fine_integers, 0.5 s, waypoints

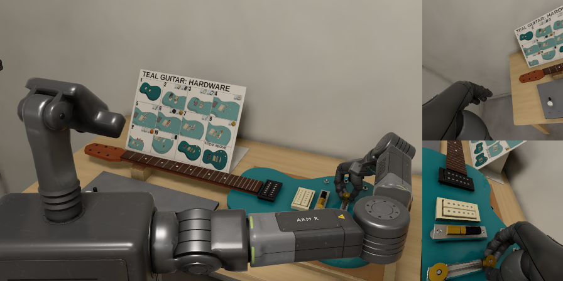R 414 -619 77, 0 0 -100, 88 48 0, 10, tips 10 34 123, 25 58 125, 6 60 124, -10 43 56, -22 42 51. L 388 268 461, 1 -1 -100, -100 0 -1, 96, tips 15 12 123, 21 -106 124, 4 -106 125, -13 -107 122, -28 -104 102. Base. Camera -529 -264 817, 86 2 -51, 1 -100 -2
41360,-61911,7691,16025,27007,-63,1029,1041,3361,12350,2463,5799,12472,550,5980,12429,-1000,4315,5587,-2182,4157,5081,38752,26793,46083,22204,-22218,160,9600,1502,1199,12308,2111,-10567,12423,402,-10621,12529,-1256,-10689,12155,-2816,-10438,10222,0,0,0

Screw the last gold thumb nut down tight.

41424,-61961,7762,17151,26329,71,5,1581,4338,12055,2290,5318,12276,539,5608,12238,-992,4272,5587,-2145,4157,5076,38781,26768,46076,22198,-22213,157,9600,1502,1196,12309,2111,-10564,12424,402,-10618,12530,-1256,-10691,12154,-2816,-10436,10223,-2,-5,4
